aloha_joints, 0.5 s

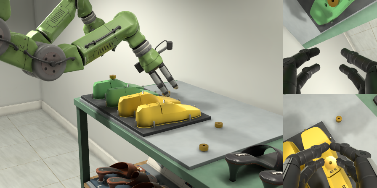R joints -12 -21 70 60 126 99 -81, 586 -191 138, 49 -29 -82, -51 -86 0, 0, tips 18 -8 143, 18 7 144, -18 19 146, -18 -17 146. L joints 8 -2 42 91 138 122 95, 594 270 203, 53 7 -85, -71 58 -40, 39, tips 18 28 146, 18 -27 147, -18 -28 147, -18 28 146. Torso joints 791. Base. Camera -124 -1114 474, 52 80 -29, 84 -54 0
[0.141, -0.034, 0.729, 1.593, 2.405, 2.134, 1.667, 0.31, 0.018, 0.028, 0.146, 0.018, -0.027, 0.147, -0.018, -0.028, 0.147, -0.018, 0.028, 0.146, -0.205, -0.373, 1.227, 1.055, 2.208, 1.736, -1.413, 0.00, 0.018, -0.008, 0.143, 0.018, 0.007, 0.144, -0.018, 0.019, 0.146, -0.018, -0.017, 0.146, 0.791, 0.000, 0.000, 0.000]

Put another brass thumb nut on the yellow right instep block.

[0.141, -0.034, 0.729, 1.593, 2.405, 2.134, 1.667, 0.32, 0.018, 0.028, 0.147, 0.018, -0.028, 0.147, -0.018, -0.028, 0.147, -0.018, 0.028, 0.147, -0.223, -0.386, 1.236, 1.062, 2.195, 1.753, -1.410, 0.00, 0.018, 0.000, 0.139, 0.018, -0.004, 0.138, -0.018, 0.000, 0.138, -0.018, 0.001, 0.138, 0.791, 0.000, 0.000, 0.000]
